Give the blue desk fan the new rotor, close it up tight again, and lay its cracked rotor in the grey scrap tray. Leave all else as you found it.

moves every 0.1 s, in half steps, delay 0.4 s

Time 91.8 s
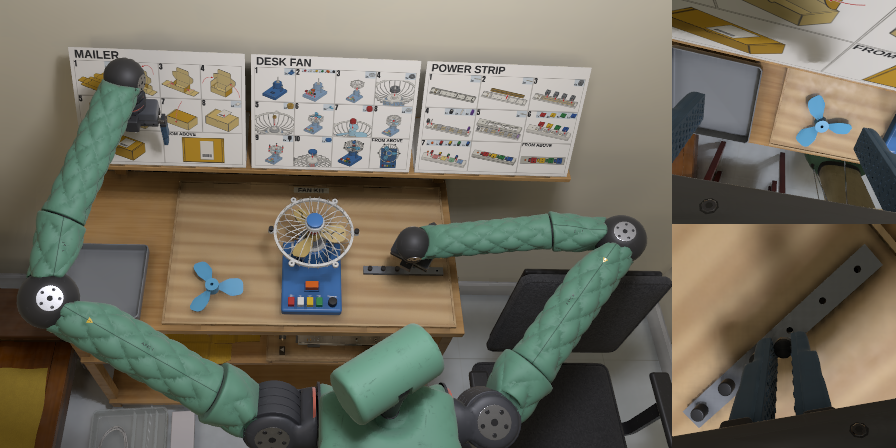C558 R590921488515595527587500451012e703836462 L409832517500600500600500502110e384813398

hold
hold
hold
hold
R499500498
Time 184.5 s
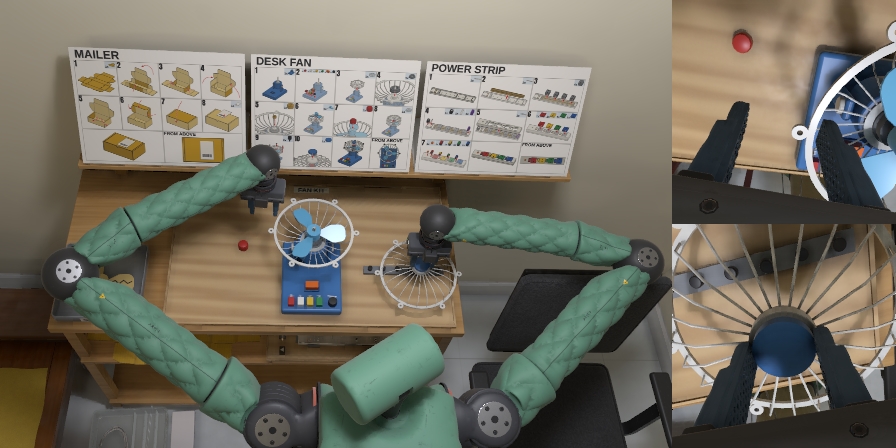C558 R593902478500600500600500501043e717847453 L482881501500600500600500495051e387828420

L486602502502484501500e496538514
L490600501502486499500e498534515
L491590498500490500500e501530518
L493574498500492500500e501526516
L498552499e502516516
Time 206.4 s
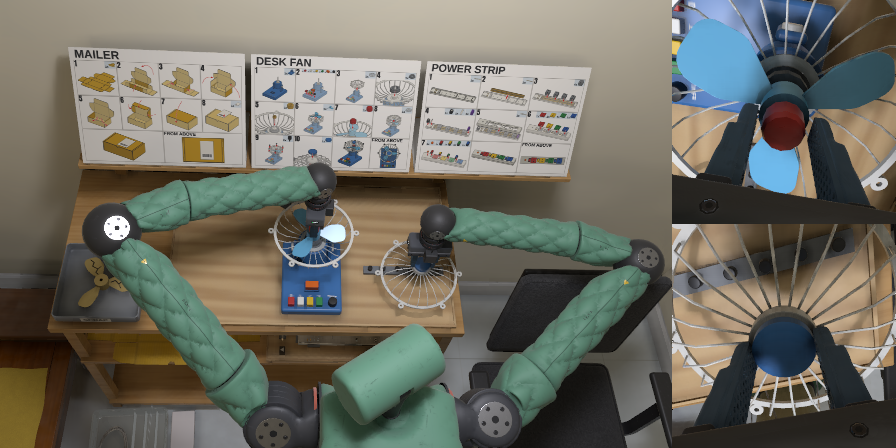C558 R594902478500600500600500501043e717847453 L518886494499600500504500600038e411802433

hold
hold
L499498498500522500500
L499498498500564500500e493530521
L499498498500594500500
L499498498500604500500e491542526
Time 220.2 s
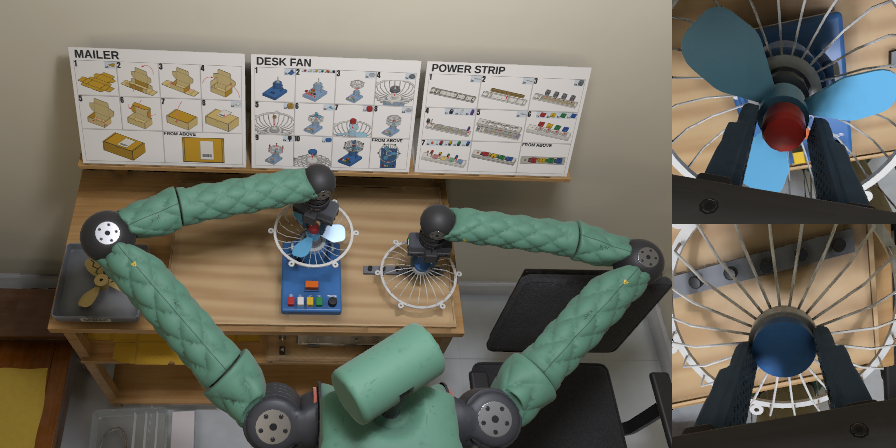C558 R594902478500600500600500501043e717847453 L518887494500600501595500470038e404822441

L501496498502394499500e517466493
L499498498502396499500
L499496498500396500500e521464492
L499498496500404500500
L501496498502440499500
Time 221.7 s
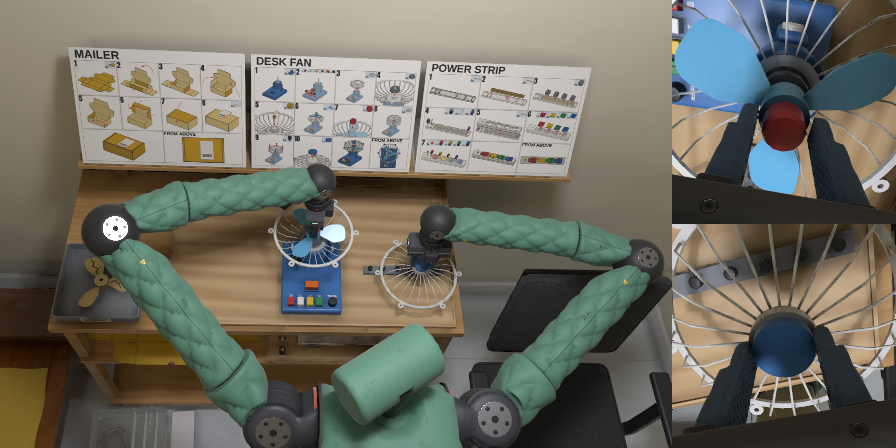C558 R594902478500600500600500501043e717847453 L518887493500600500504500600038e410804434

L499498498500508500500
L499498498500544500500e499518517
L499498498500582500500
L499498498500600500500e491540526
L499498498500604500500
L499498498500606500500e495540524
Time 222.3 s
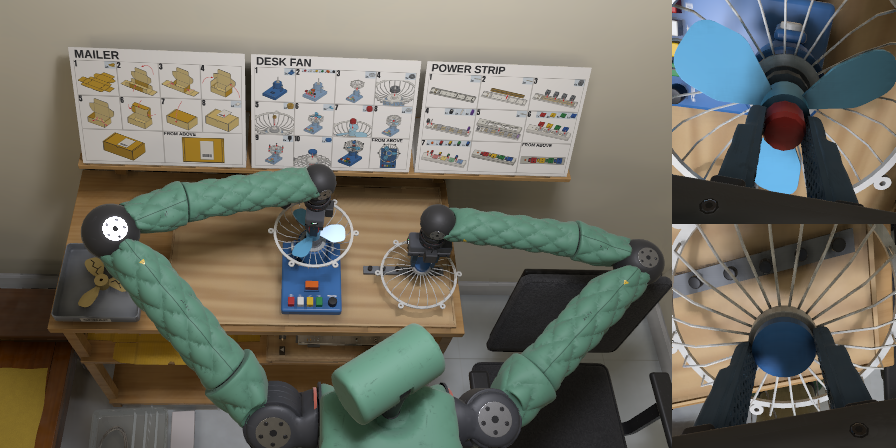C558 R594902478500600500600500501043e717847453 L518887493500600500510500599028e410804434

L499498498500606500500
L499498498500604500500e496538522
L499498498500604500500
L499498498500604500500e498534521
L499498498501606502500
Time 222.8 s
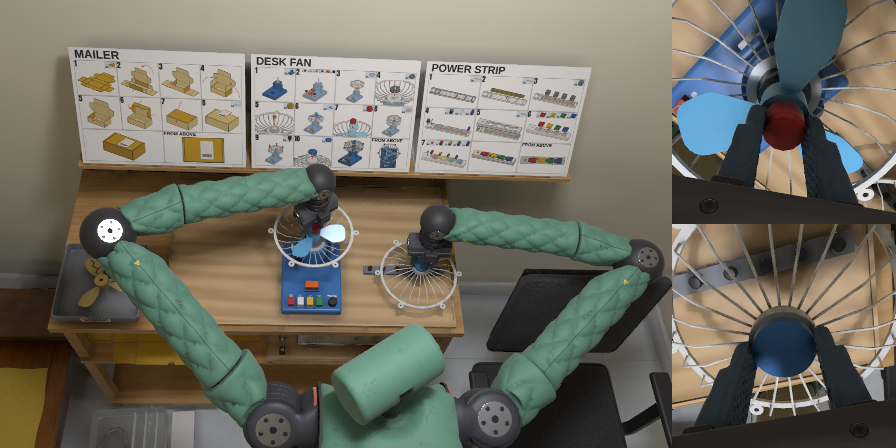C558 R594902478500600500600500501043e717847453 L518887493500600500586500551028e406813437

L499498498501606502500e500532521
L499498498500604500500
L499498498500604500500e499532519
L499498498501606502500
L499498498501604502500e501528518
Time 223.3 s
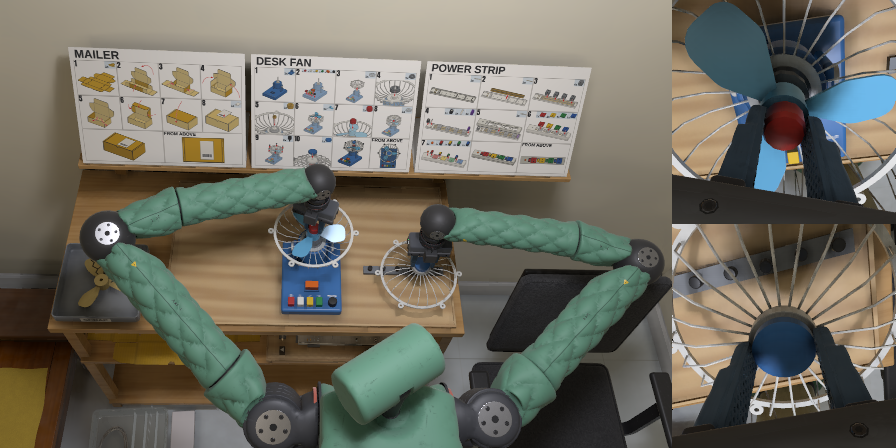C558 R594902478500600500600500501043e717847453 L518887493500600500590500457028e404822441

L499498498500602500500
L499498498500604500500e502528516
L499498498500604500500
L499498498500604500500e502528516
L499498498500606500500
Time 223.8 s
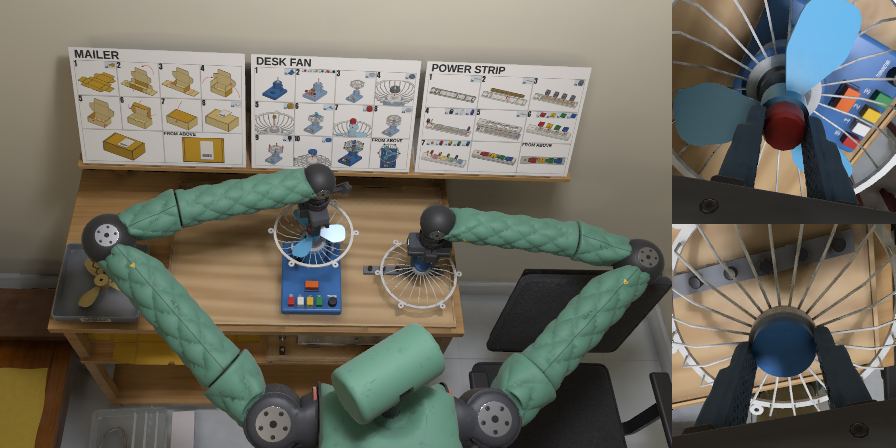C558 R594902478500600500600500501043e717847453 L518887493500600500516500401028e402830444

L499498498500604500500e502526514
L499498498500604500500
L499498498500604500500e502526514
L499498498500604500500
L499498496500606500500e504526513
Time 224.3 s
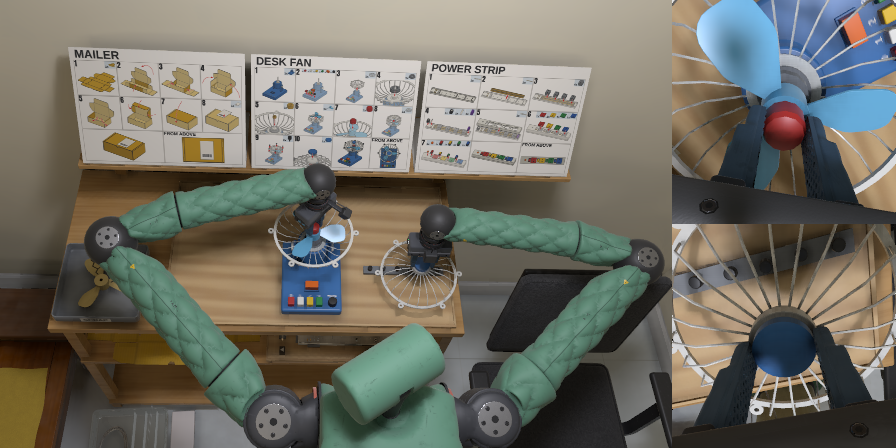C558 R594902478500600500600500501043e717847453 L518887494500600500427500432028e401837447

L499498496500604500500
L499498496500608500500e504526513
L499498498500602500500
L499498498500564500500
L499498498500526500500
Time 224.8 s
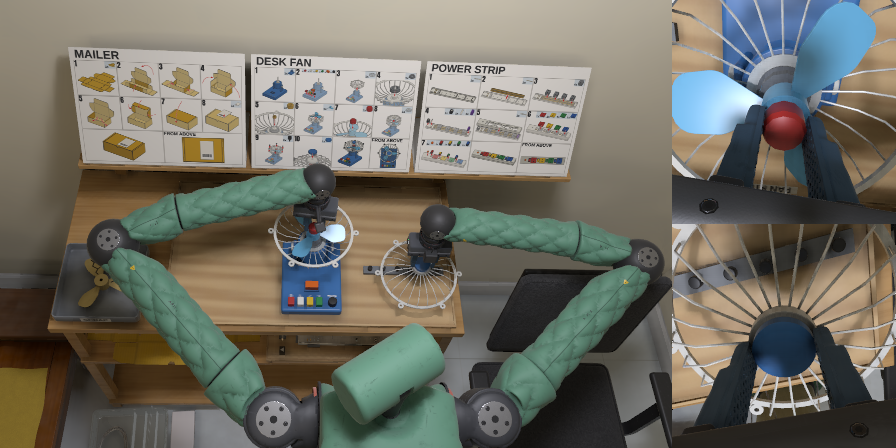C558 R594902478500600500600500501043e717847453 L518887494500600500401500510029e401843449

hold
hold
R494482500 L499498498500504500512
R485464500 L499496498
R478444502 L499484498
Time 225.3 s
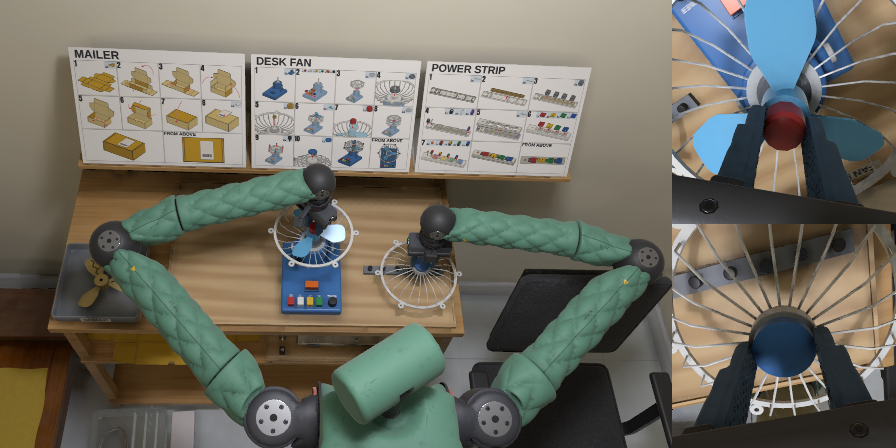C558 R594902478500600500600500501043e717847453 L518887493500600500428500569028e401847450

R470426504e468464520 L497470497
R462410507e460452522 L492464494500500500500
R456402506e455448523 L484466494500498500500
R448402509e446450528 L465478493500494500500e481496478
R439410511e437452535 L445490489500488500500
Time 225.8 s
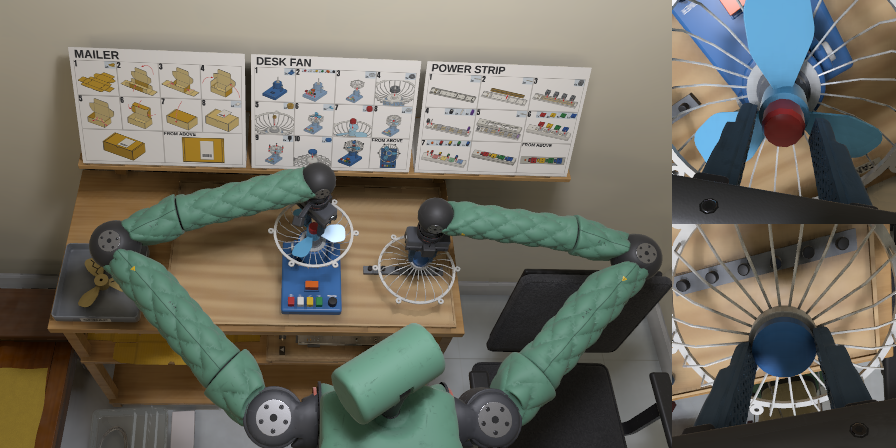C558 R590894478500600500600500501043e714844454 L518885494500600500429500570040e401847450

R425420513e425454542 L423500485500484500500
R411432517e414456548 L410506482500480500500
R404454519e406466550 L401508483500480500500
R400472520e402476551 L401508483500480500500
R396490522e398484552 L399508481501478502500
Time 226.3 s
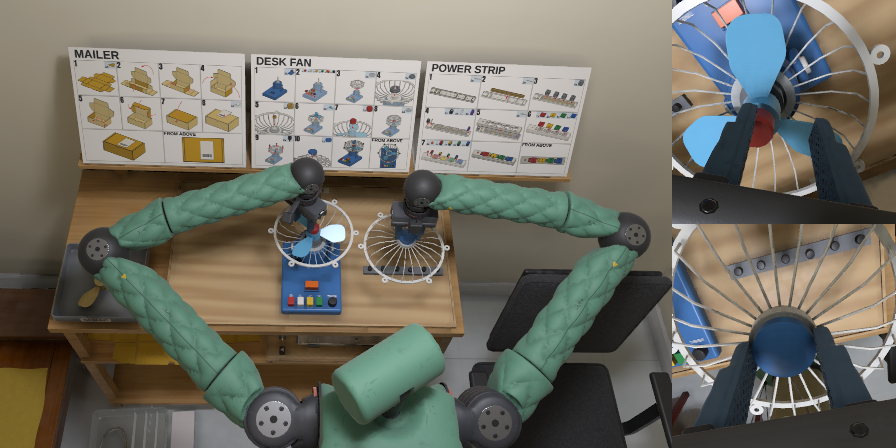C558 R576869481500600500600500501043e701829460 L509880492500600500424500565040e396845444

R400504520e402492549 L401508483501478502500
R398514521e397500548 L399508481501476502500
R400516520e400504543 L403508480500478500500
R404518519e399506539 L401508481500478500500
R414516519 L401506483501478502500
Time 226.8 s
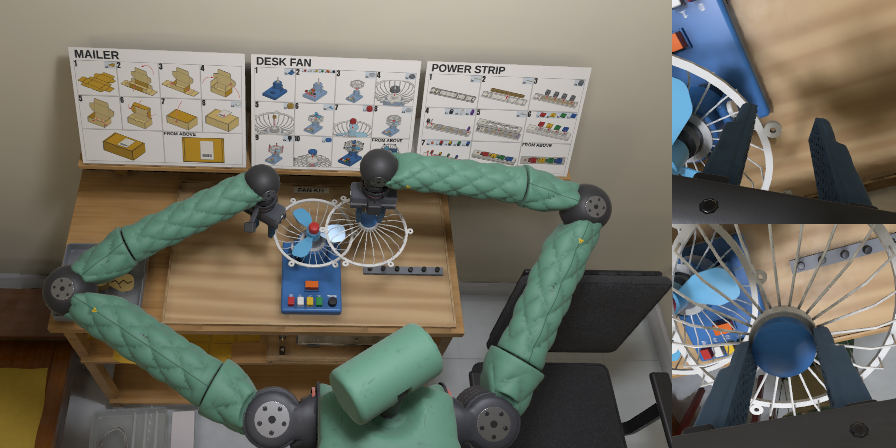C558 R549862487501600499600499501043e677819471 L482883487500600500413500550040e380852423

R432516515 L401506481501478502500
R453516509 L401508481500480500500
R476518505 L401508483500480500500
R492520500 L406506483501478502500
R500512500 L416506483501480502500
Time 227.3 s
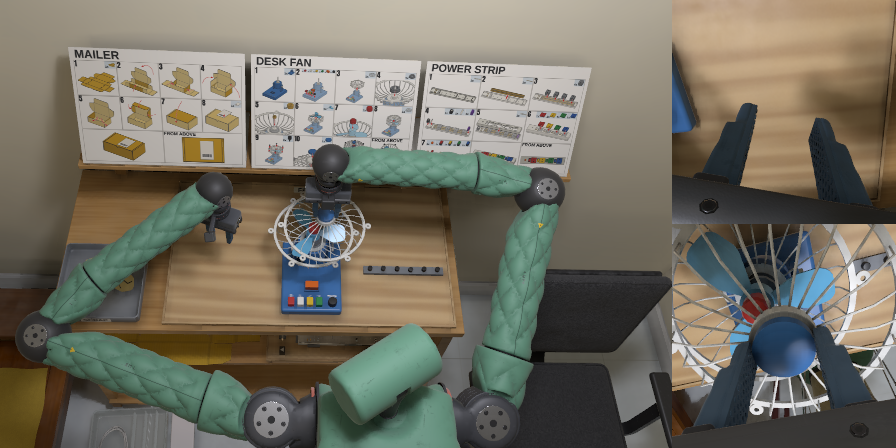C558 R523866492501600499600499501043e651818481 L454886482500600500405500530040e369861398

R501504498 L429504485501484502500
L449502490498490501500
L471500494500494500500
L487498498501496502500
hold
